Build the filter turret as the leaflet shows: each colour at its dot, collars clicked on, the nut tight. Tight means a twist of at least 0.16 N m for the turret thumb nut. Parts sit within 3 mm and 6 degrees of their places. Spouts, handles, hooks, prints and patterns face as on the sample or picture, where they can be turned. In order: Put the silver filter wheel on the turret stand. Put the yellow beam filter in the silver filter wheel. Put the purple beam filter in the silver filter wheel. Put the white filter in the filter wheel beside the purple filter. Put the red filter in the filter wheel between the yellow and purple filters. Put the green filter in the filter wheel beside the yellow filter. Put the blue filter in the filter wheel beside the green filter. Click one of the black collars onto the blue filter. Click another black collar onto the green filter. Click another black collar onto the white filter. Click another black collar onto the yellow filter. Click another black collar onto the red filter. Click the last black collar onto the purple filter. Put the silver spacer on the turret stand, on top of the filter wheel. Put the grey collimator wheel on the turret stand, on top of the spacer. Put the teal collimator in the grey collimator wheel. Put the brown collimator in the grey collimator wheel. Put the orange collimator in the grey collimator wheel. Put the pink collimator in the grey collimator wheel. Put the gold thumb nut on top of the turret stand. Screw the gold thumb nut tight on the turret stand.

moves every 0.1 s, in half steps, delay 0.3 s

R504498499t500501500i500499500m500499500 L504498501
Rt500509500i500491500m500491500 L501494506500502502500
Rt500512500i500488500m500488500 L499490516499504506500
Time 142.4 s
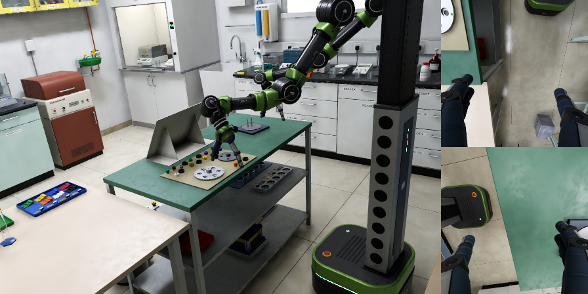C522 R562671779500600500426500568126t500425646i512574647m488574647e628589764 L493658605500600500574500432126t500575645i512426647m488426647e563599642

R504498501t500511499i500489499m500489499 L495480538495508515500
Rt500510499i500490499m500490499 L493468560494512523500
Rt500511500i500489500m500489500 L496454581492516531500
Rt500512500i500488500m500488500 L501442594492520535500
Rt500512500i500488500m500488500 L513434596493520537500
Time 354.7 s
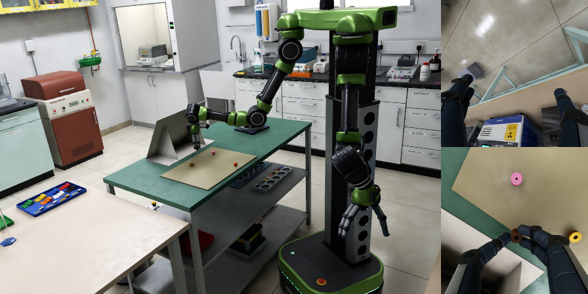C522 R451695751500600499507499400010t500486645i512514646m488514646e537651726 L597681497488593465597519516126t500575645i512426647m488426647e613656590

R587486615500532498500
R589486616500534498500t500506498
R587484615500534500500t500506498m500496498
R587486613500534500500
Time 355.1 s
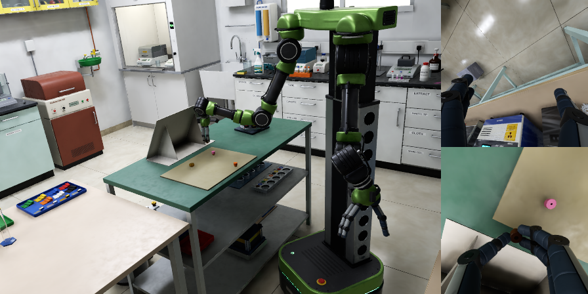C522 R465692770499600500489500401010t500486645i512514646m488514646e545654732 L597681497487593465597519516126t500575645i512426647m488426647e613656590

R587486613502534500500
R589486616502534498500
R587486615502534498500
R587484615500534498500
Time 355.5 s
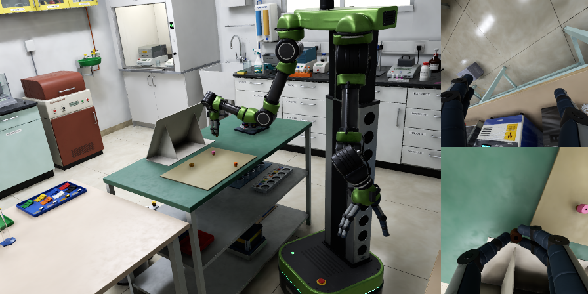C522 R479690789499600499470499405011t500486645i512514646m488514646e549655737 L597681497488593465597519516126t500575645i512426647m488426647e613656590

R587486615500534500500
R589486616500534500500
R589486616502532500500
R587486613502532498500
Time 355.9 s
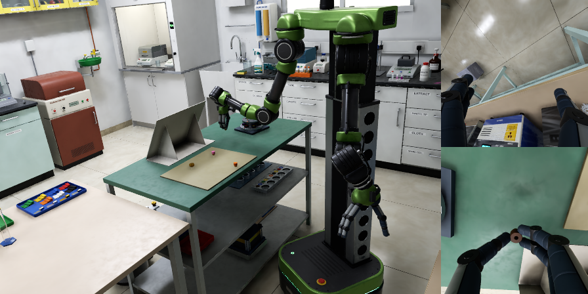C522 R493688809500600500452500412011t500486645i512514646m488514646e552655744 L597681497488593465597519516126t500575645i512426647m488426647e613656590

R587484613502530498500t500507497i500493497m500494498
R587486613500530500500t500506498i500494498m500495499
R587488613500528500500
R582492606500526500500
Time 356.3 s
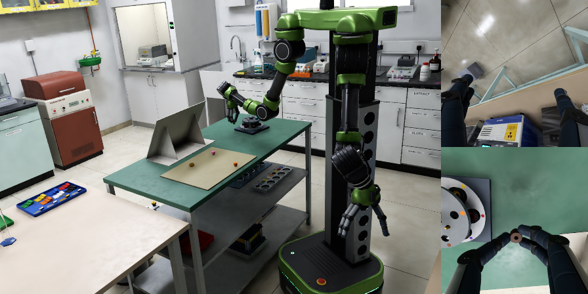C522 R507686828499600500436500423011t500486645i512514646m488514646e553652753 L597681497487593465597519516126t500575645i512426647m488426647e613656590

R566502585502520500500t500507498i500493498m500494498
R547510557502514500500t500508497i500492497
R525510531t500509497m500493497
Rt500505498i500494498m500496498
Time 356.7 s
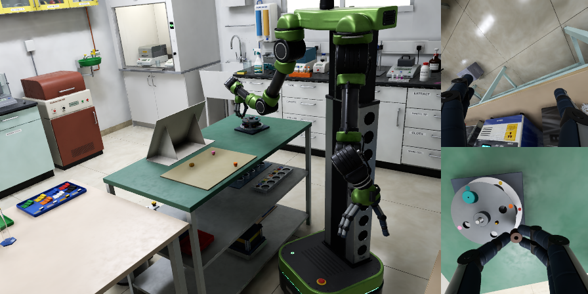C522 R521684847500600499424499434011t500486645i512514646m488514646e554647765 L597681497488593465597519516126t500575645i512426647m488426647e613656590

hold
hold
Rt500506498
hold
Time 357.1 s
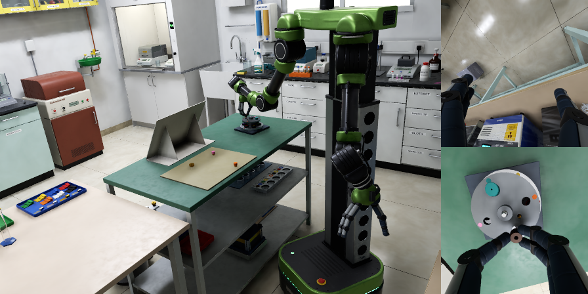C522 R527686854500600500421500439010t500486645i512514646m488514646e554645769 L597681497488593465597519516126t500575645i512426647m488426647e613656590

hold
hold
R501500496
hold
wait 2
